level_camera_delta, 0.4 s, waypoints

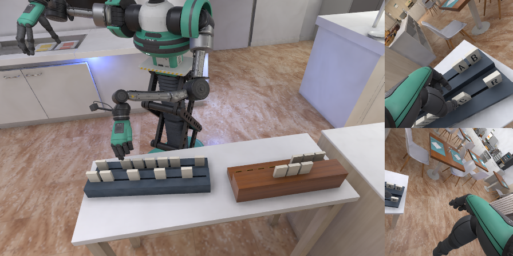R -551 265 810, 0 100 0, -40 0 -92, 96, tips 15 -12 123, 21 106 124, 4 106 125, -13 107 122, -28 104 102. L -297 621 596, 1 100 0, -3 0 100, 13, tips 15 -27 124, 15 -67 125, 6 -43 74, -10 -41 66, -22 -39 60. Base. Camera 731, -3 64 77, 100 4 0

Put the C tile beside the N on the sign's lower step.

R501500500 L498514500500500501501t500500500i500500500m500500500r500500500l500500500 B500500500
